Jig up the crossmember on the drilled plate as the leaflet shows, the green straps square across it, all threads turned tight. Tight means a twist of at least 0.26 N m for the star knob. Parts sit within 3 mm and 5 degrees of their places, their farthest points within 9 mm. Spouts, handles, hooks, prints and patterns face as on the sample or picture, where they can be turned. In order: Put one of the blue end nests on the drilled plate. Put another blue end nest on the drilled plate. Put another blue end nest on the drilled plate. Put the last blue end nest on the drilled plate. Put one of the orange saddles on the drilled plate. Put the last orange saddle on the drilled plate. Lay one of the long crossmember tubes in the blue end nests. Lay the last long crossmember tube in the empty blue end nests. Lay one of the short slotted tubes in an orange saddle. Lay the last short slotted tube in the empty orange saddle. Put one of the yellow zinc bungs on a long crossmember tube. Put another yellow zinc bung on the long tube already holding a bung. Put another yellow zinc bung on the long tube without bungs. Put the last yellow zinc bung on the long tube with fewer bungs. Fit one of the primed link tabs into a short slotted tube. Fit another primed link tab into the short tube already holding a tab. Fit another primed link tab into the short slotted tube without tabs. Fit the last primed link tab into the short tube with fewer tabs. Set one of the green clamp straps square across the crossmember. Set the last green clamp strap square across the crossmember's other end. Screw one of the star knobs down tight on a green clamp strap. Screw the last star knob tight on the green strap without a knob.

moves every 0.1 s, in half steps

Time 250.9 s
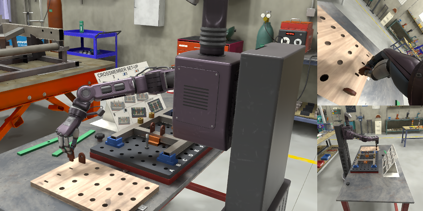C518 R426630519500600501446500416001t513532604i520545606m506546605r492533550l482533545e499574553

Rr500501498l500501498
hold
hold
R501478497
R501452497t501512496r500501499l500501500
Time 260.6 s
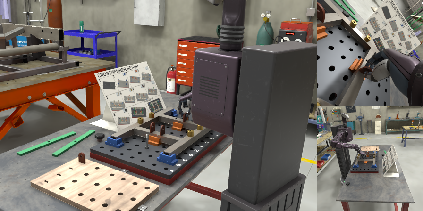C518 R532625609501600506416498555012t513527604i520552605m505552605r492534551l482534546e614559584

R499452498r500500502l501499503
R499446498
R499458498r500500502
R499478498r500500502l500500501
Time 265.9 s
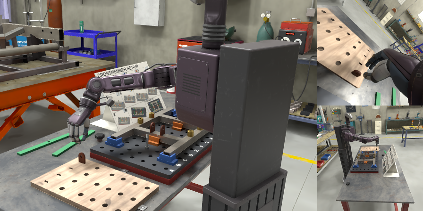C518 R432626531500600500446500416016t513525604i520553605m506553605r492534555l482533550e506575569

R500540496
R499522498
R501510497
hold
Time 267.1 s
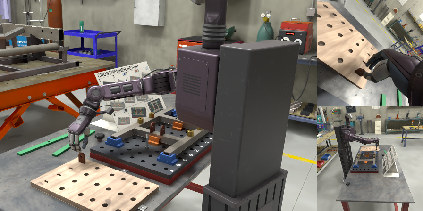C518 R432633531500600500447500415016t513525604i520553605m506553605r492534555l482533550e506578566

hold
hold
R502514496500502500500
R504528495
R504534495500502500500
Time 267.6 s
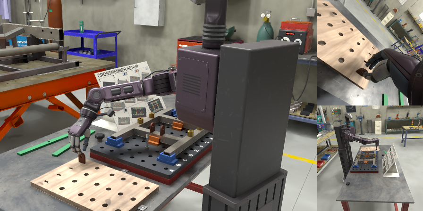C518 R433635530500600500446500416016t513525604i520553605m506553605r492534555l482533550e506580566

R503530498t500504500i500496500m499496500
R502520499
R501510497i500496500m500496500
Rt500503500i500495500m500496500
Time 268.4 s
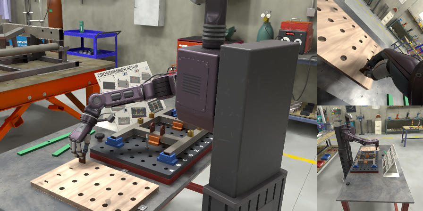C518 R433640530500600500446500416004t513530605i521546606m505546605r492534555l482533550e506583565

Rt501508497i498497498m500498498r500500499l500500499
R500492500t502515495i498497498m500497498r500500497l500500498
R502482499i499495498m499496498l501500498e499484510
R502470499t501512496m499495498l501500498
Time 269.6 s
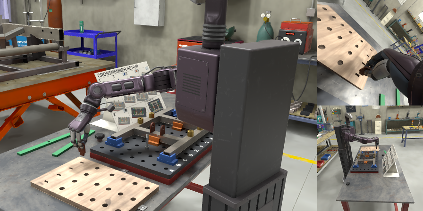C518 R433630530500600500446500416002t513532604i521546605m505546605r492534549l482533544e506577568

R503454508500504500500
R504432528500512500500
R507426550500522500500
R510440572503532501500e536454553
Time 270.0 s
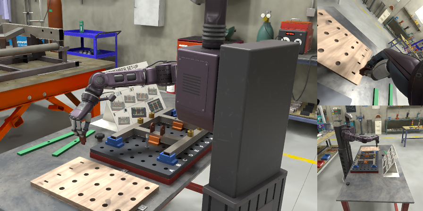C518 R433619535500600500440500420002t513532604i520546605m505546605r491535547l482534543e509571574

R514462586503538501500
R514482590502540499500
R513492593500542500500
R512498591501542502500
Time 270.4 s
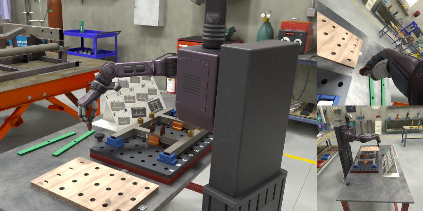C518 R436613551500600501423501436002t513532604i520546605m505546605r491535547l482534543e517566583

R512500591501540502500
R512500591503540501500
R512498591503542501500e534488524
R513498589503542501500e534488521
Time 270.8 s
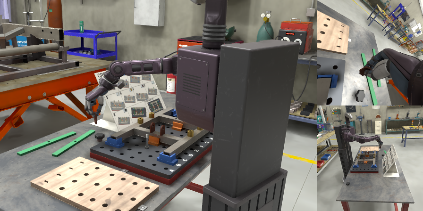C518 R438614572500600502407501464002t513532604i520546605m505546605r491535547l482534543e525564589

R513498589501540502500e531488519
R516500589501540502500
R520498589502540503500
R534498585504540502500
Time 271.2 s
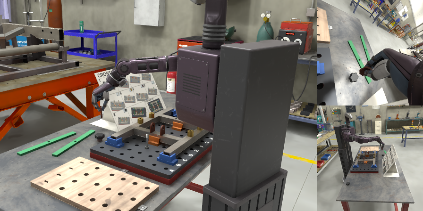C518 R442613590499600503400499491002t513532604i520546605m505546605r491535547l482534543e531563592

R547498579503540501500
R568498571501540502500
R586498562501538502500e584490528
R602500550501534502500e601488526
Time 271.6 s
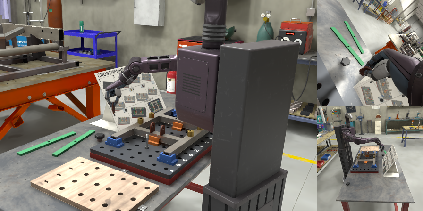C518 R454613606499600504402498519002t513532604i520546605m505546605r491535547l482534543e544562597

R609498535501528502500
R614498521500524500500
R617498510500520500500
R616500505500518500500
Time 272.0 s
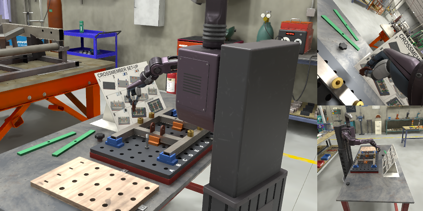C518 R477613611498600505407497535002t513532604i520546605m505546605r491535547l482534543e566560600

R616500505500516500500
R617498507500516500500
R616498505500516500500
R616502505500516500500
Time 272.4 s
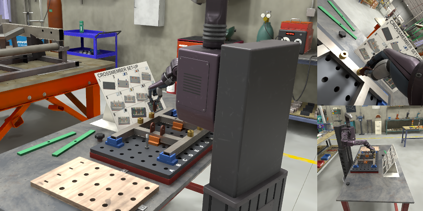C518 R500613613498600505411496546002t513532604i520546605m505546605r491535547l482534543e588559597

R609506505500516500500
R592514504500514500500
R573520504500512500500
R546526502
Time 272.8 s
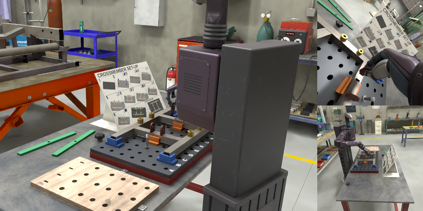C518 R518615614498600506416495554002t513532604i520546605m505546605r491535547l482534543e605558589

R523526500
R506520499
R500510500t501510497r500501499l500501499
R497504499
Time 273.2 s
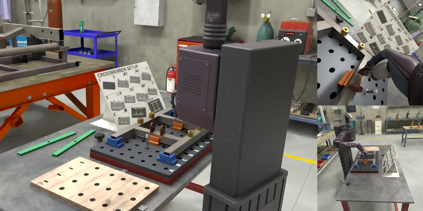C518 R522620614498600505417495555002t513532604i520546605m505546605r491535547l482534543e606558588

hold
R499500498
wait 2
R496500500498502501500
R492502503497504502500
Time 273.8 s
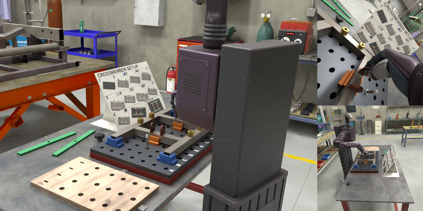C518 R522620615498600505417495555002t512532604i520545605m505546605r491536547l482535542e606558588

R494502501497504502500
hold
R499500498
hold
hold
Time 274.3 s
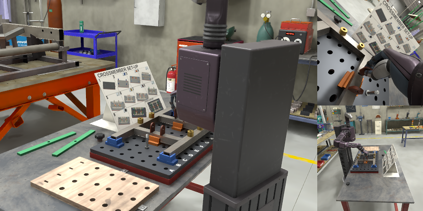C518 R522621615497600504418495557002t512532604i520545605m505546605r491536547l482535542e606559589

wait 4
R496500498
hold
hold
hold
R499498498498498501500
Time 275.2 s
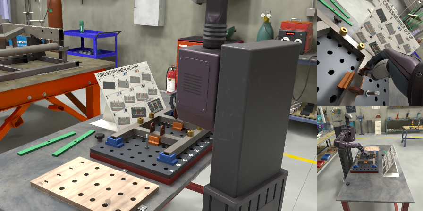C518 R521621615497600504418495557002t512532604i520545605m505546605r491536547l482535542e605559589

R497498499498496501500
R497500499
R499506498
R501512497
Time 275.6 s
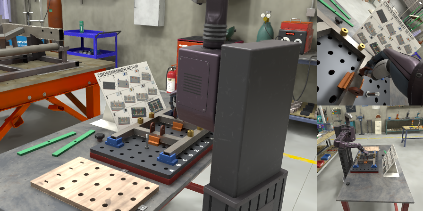C518 R521621615496600503417496555002t512532604i520545605m505546605r491536547l482535542e605559589

R499516498
R499518498
R499518498
hold
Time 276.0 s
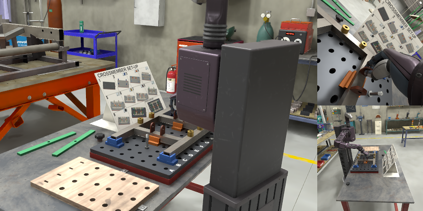C518 R521625615497600503417496556002t512532604i520545605m505546605r491536547l482535542e605560589

R499504498
hold
R499502498
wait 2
R499502498t501505498i499497499m500497499
Rt499500500i500499500m500499500
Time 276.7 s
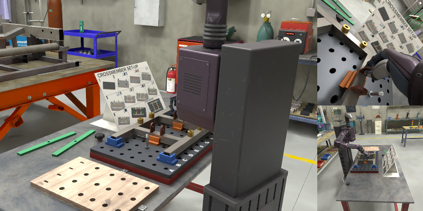C518 R521625615496600503417495555002t512531604i520546605m505546605r491536547l482535542e605560589

Rt500498500i500502500m500502500
Rt500496500i500504500m500504500
Ri500504500m500504500
Ri500504500m500503500
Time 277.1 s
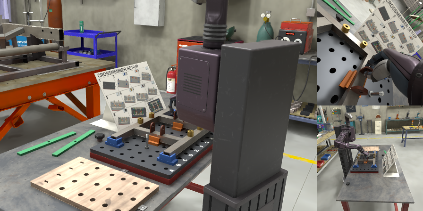C518 R521625615496600503417496556010t512527604i520549605m505550605r491536547l482535542e604560589

Ri500503500m500502500r500499503l500499501
Rm500502500r500497504l500498504
R499490498r500499506l500499503
R497474499r500500503l501499505
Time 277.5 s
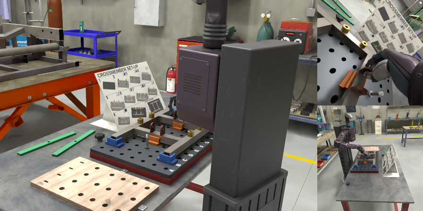C518 R521624615497600503417496556012t512527604i520552605m505552605r491534551l481533546e605560589

R491454501500502500500t500489500i500511500m500511500r500499503
R479436501500506500500r500499502l501500503e494482506
R457442506500512500500r500500502e469486519
R429464511499520498500l500500501
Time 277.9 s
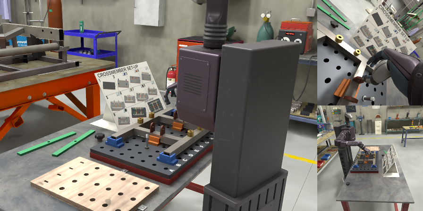C518 R516613616496600503420496560033t512517604i520562605m505562605r492533554l482533549e603557591

R420494515499522498500r500500501l500500501
R426512513499522498500r500500501
R449524508500516500500
R473532503
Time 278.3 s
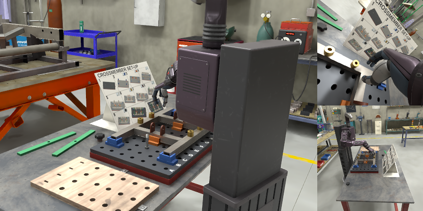C518 R503616619498600502429497570034t512516604i520562605m505563605r492533555l482533550e588560597

R492528498
R498516497500500500500
hold
hold
hold
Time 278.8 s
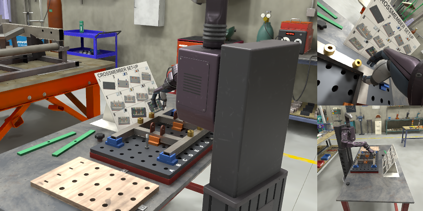C518 R502619619498600502429497570034t512516604i520562605m505563605r492533555l482533550e586562597

B501500504
B504500514
B509500528
B514500542
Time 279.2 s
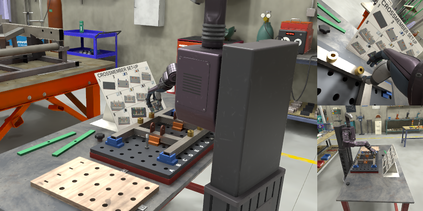C518 R496619618497600502426497567034t512516604i520562605m505563605r492533555l482533550e580562600

B517501554
B520501564
R499498498 B523502571
B523502573
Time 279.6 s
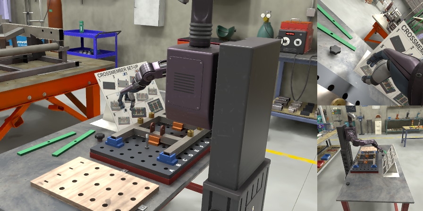C518 R461619611497600501414497550034t512516604i520562605m505563605r492533555l482533550e552562610

B523502573
B522501570
B521501565
B518501556
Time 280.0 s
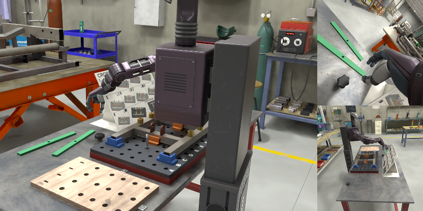C518 R430619597497600501405497532034t512516604i520562605m505563605r492533555l482533550e519562614

B514501544
B509500529
B504500514
hold
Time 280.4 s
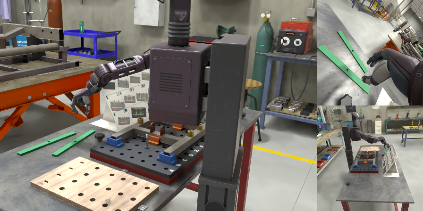C518 R420619590497600501403497525034t512516604i520562605m505563605r492533555l482533550e504562614

hold
hold
hold
R484492493500504500500
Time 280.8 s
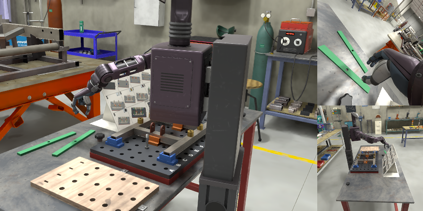C518 R420619591497600501403497525034t512516604i520562605m505563605r492533555l482533550e504562614

R467482488500510500500
R438482480499520498500
R416490472501526497500
R402500467501530497500
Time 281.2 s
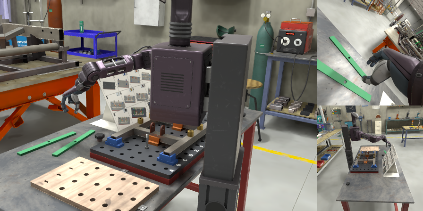C518 R407617587499600500408499538034t512516604i520562605m505563605r492533555l482533550e492563610

R401510465502530499500
R410534469502528499500e404524433
R426560476500524500500e421530434
R447580483500518500500
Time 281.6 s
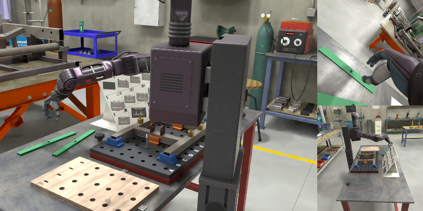C518 R390625582500600500416500554034t512516604i520562605m505563605r492533555l482533550e473567597

R467588488500512500500
R483582492
R493570497501502502500
R499552498
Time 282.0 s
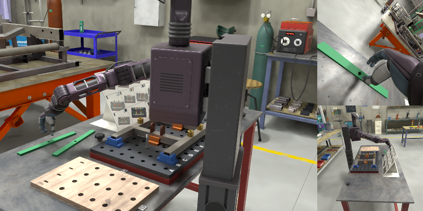C518 R386640581501600500418500558034t512516604i520562605m505563605r492533555l482533550e467576589

R502534499
R502518496
R502510499
hold
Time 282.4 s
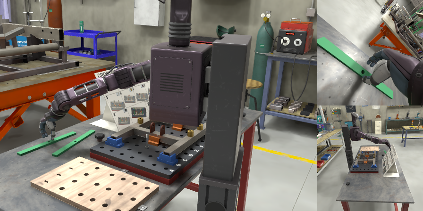C518 R386644581500600500418500558034t512516604i520562605m505563605r492533555l482533550e467579587

R501500497
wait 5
R502498499
hold
hold
R502498499
hold
hold
R503508493
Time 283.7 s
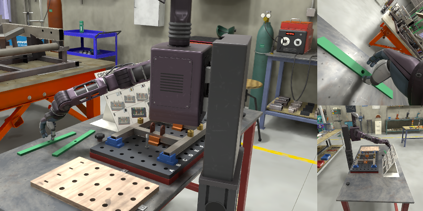C518 R386644581500600500418500558034t512516604i520562605m505563605r492533555l482533550e467579588

R504518491
R504522491
R501520494t500504500i500495500m500496500
R501514497
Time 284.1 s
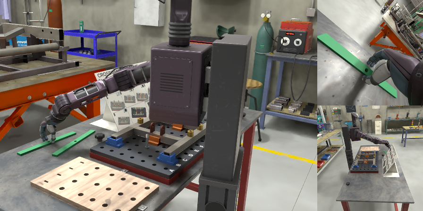C518 R387648580500600500418500558033t512516604i520562605m505562605r492533555l482533550e467581586

Rt500504500i500495500m500496500
Rt500504500i500495500m500496500
Ri500495500m500496500
Rt500503501i500499500m500496501
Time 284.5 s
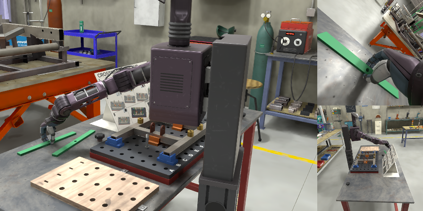C518 R387649580500600500418500558023t512521604i520556606m505557605r492533555l482533550e467582586

Rt500498500m500495500
Rt501504499i500496499m500499499
Rt501513496i499491498m499495497r500501498l500500498
Rt502522493i499488496m499493496r500500497
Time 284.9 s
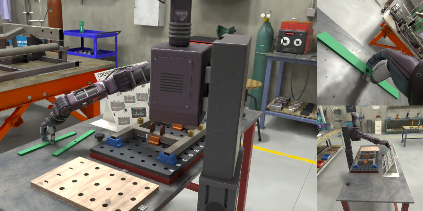C518 R387649580500600500418500558021t513521604i520554605m505555605r492534555l482533550e467582586

Rt502522493m499491497l501500498
R501492497t502522493i498488496m500491497r500500498l501500498
R501484497r500500498e499486506
R501474497r500500498l500500498
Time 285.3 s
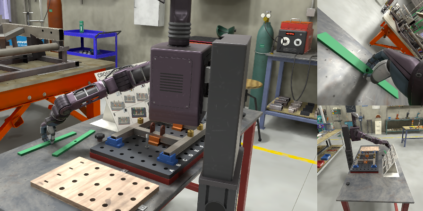C518 R387648580500600500418500558019t512522604i520554605m505554605r492534551l483533547e467581586

R501466497r500500498l500500498
R502472496
R502478499r500501498l500501498
hold
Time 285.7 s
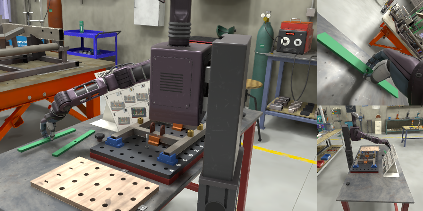C518 R387644580500600500418500558019t512522604i520554605m505554605r492534549l482534544e467579587

hold
hold
R502480496r500501499l500501499
R502464496
R503444498
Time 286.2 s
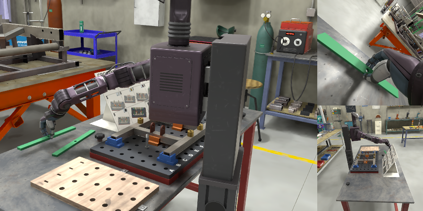C518 R387641580500600500418500558019t512522604i520554605m505554605r492535548l482535543e468577589

R503434498500498500500
R506418501500494500500r499501499
R510408501500490500500e509452530
R519398507500484500500e523444540
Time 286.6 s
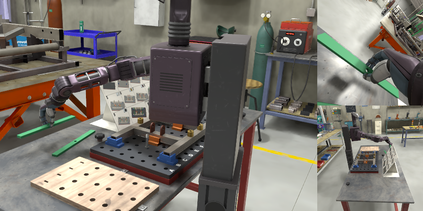C518 R388628580500600500416500555019t512522604i520554605m505555605r491536547l482535543e469570593

R528398511500476500500e536446546
R538422516500468500500e546462547
R543452520500462500500e555474546
R546478521500458500500e557482542
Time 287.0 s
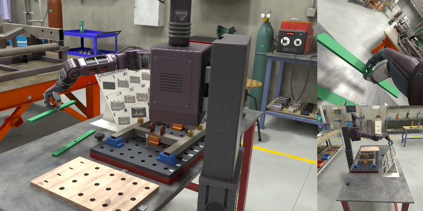C518 R394613583500600500407500537019t512522604i520554605m505555605r491536547l482535543e478562603

R543488520500458500500
R543494520500460500500
R543494520500460500500
R545494519500460500500
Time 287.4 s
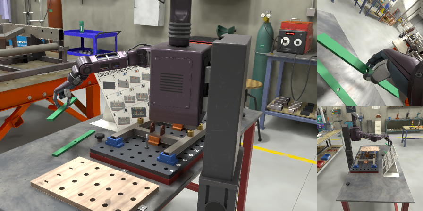C518 R402612588500600500400500509019t512522604i520554605m505555605r491536547l482535543e489561609

R545494519500460500500
R545494519500460500500
R545494519500458500500
R546494521500458500500
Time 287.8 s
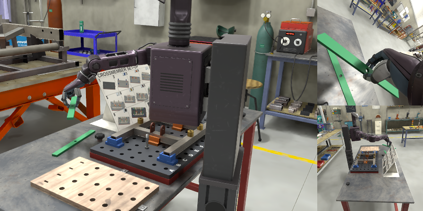C518 R411612592499600500402500482019t512522604i520554605m505555605r491536547l482535543e498560613

R543496520500458500500
R543494520500460500500
R544494517500460500500
R549494510502458499500
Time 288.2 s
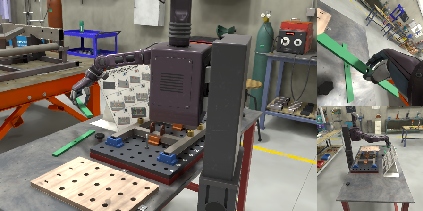C518 R420612597499600500411499455019t512522604i520554605m505555605r491536547l482535543e505560615

R550494501502458499500
R553494490500458500500
R556494477500458500500
R562494459500458500500t504522492
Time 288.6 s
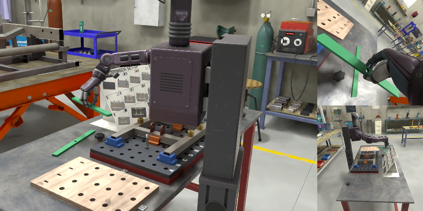C518 R430612596499600500427499432019t512522604i520554605m505555605r491536547l482535543e511560616

R565494445500460500500
R566496428499462498500e528492504
R567496418499464498500e525490503
R562496414500468500500e520492502
